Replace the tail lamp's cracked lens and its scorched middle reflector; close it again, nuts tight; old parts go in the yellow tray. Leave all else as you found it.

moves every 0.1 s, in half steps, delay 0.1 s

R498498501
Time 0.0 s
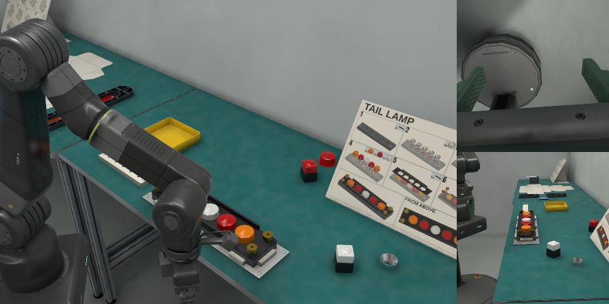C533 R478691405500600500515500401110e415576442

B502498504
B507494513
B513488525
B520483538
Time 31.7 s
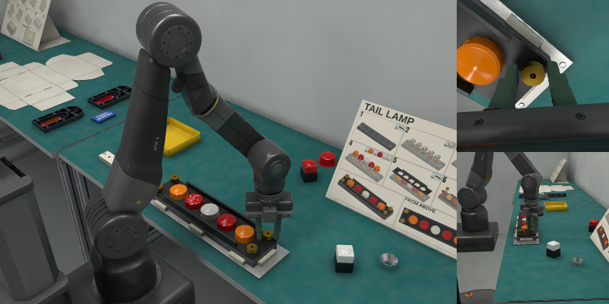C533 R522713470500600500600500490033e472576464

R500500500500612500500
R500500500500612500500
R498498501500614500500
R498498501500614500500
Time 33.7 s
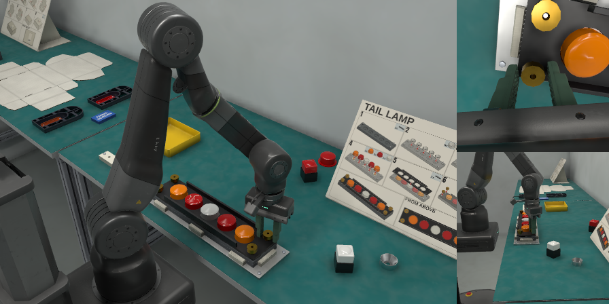C533 R522713470500600500412500547033e473576464

hold
hold
hold
hold
R498500501500454500500
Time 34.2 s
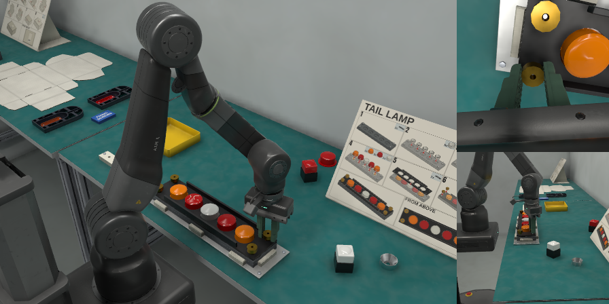C533 R522713470500600500412500547024e472576464

R498500501500406500500
R498498501500388500500
R498498501500388500500
R498498501500388500500
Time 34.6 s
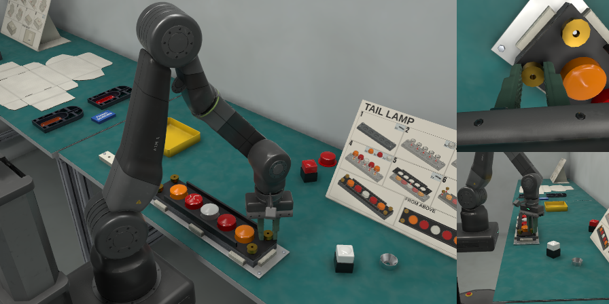C533 R522713470500600500401500484024e472576464

R498498501500388500500
R498498501500388500500
R498498501500388500500
R498498501500388500500
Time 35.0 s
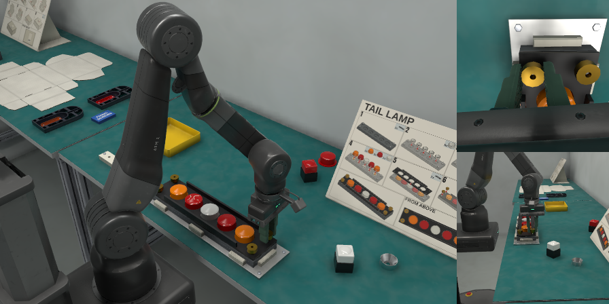C533 R522713470500600500445500416024e472576464

R498498501500386500500
R498498501500386500500
R498498499500388500500
R498498499500388500500
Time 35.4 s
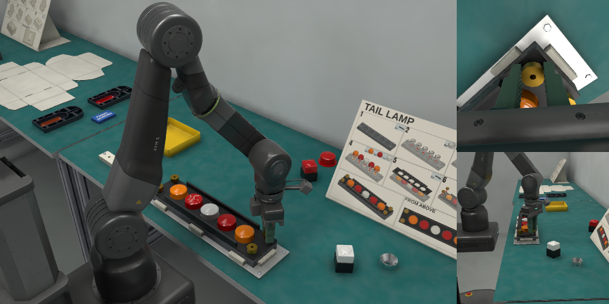C533 R522713470500600500535500406024e472576464

R498498499500388500500
R498498501500388500500
R498498499500386500500
R498498499500386500500
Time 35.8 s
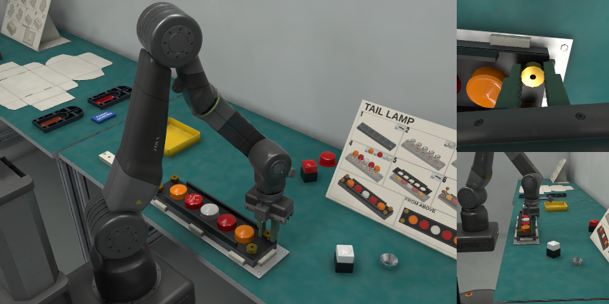C533 R522713470500600500589500454024e472576464

R498498499500388500500
R498498501502388499500
R500498500502388499500
R500498500500388500500
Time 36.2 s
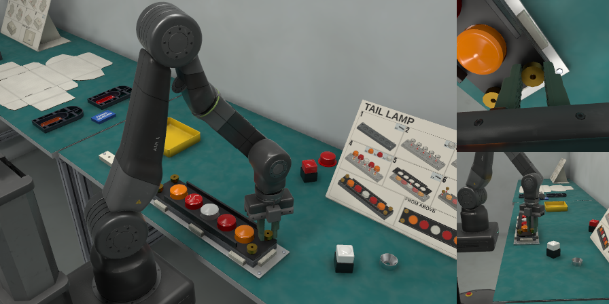C533 R522713470500600500590500544024e472576464

R500498500500388500500
R500498500502388499500
R500498500501388498500
R500498500501386498500
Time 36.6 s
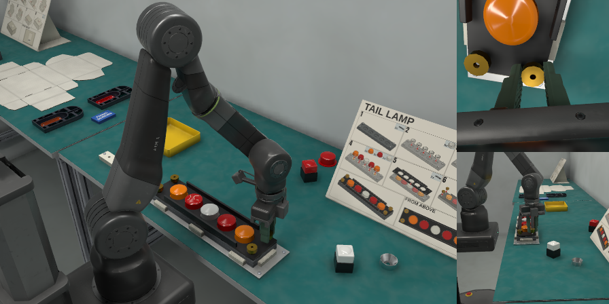C533 R522712470500600500528500596024e472576464

R500498500500394500500
R500494500500434500500
R500492500
hold
